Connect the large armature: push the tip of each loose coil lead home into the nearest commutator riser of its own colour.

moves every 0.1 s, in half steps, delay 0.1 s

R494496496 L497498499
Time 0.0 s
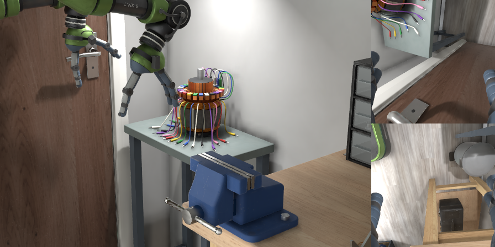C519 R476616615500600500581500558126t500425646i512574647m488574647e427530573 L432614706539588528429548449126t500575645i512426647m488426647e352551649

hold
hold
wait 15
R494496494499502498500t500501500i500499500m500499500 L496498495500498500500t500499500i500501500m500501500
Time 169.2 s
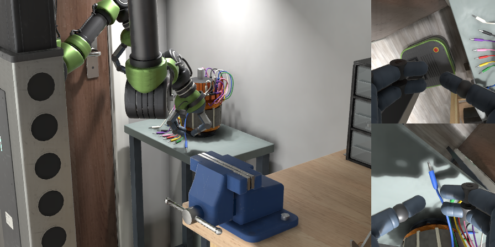C519 R500662687494596526402490516016t500483630i512516630m488516631e477604592 L455621716481598496597519513014t500516630i512486631m488486631e402604657

R496506482544488493500
R496508482544488493500
R495508480544488493500
R495506480542490494500
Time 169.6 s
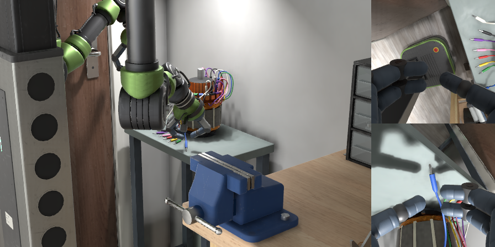C519 R500663685496587549401492506016t500483630i512516630m488516631e475605575 L455621716481598496597519513014t500516630i512486631m488486631e402604657

R495504487530492496500
R497502492516496498500
R499500498
hold
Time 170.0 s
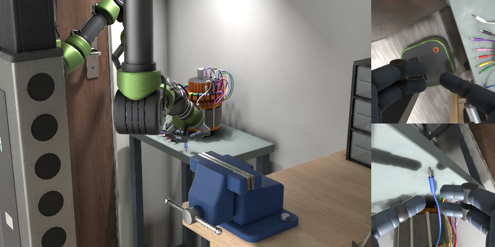C519 R499663684495578563400493501016t500483630i512516630m488516631e474604565 L455621716481598496597519513014t500516630i512486631m488486631e402604657

hold
hold
hold
R498506505503500501500
R496516514504500501500
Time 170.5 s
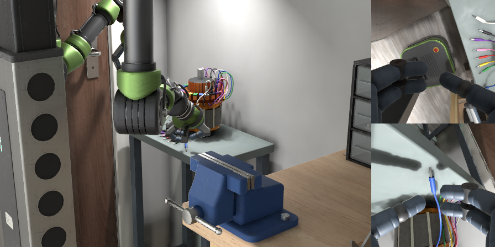C519 R499663684495578563400493501016t500483630i512516630m488516631e474604564 L455621716481598496597519513014t500516630i512486631m488486631e402604657

R496522518507498502500
R497524520507498502500
R498520518
R499516515
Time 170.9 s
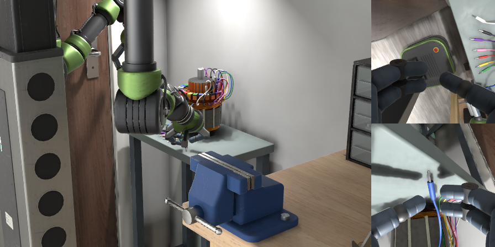C519 R499667686494576565400493500016t500483630i512516630m488516631e474604566 L455621716481598496597519513014t500516630i512486631m488486631e402604657

R499510509
R498506505
hold
hold
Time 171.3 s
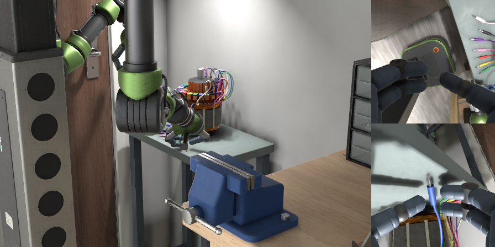C519 R499669689494575566400492500016t500483630i512516630m488516631e475605569 L455621716481598496597519513014t500516630i512486631m488486631e402604657

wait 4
R500498500
hold
hold
R499498498
R499498496t500504500i500496500m500496500
Rt500505500i500495500m500495500
Rt500505500i500495500m500495500
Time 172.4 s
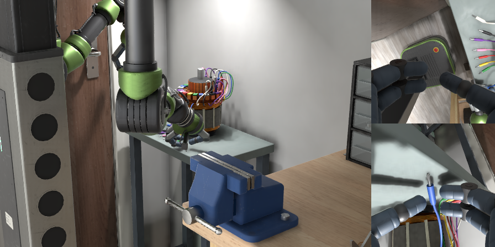C519 R499669689494575566400492500015t500484630i512516630m488515631e475605569 L455621716481598496597519513014t500516630i512486631m488486631e402604657

R499498498t500505500i500495500m500495500
Rt500505500i500495500m500495500
Rt500505500i500495500m500495500
Rt500500499i500500499m500494500
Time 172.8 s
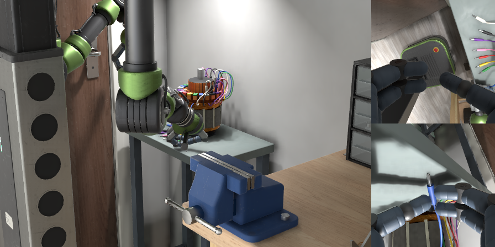C519 R499669689494575566400492500002t500490630i512510631m488509631e475605569 L455621716481598496597519513014t500516630i512486631m488486631e402604657

Rt500499499i500500499m500494499
Rm500493498
Rt500502499m500498498
Rt500505498i500497499m500498498
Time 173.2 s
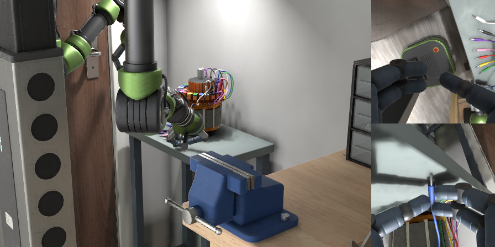C519 R499669689494575566400492500002t500488630i512510631m488505632e475605569 L455621716481598496597519513014t500516630i512486631m488486631e402604657

Rm500498497
hold
Rt500504498
hold
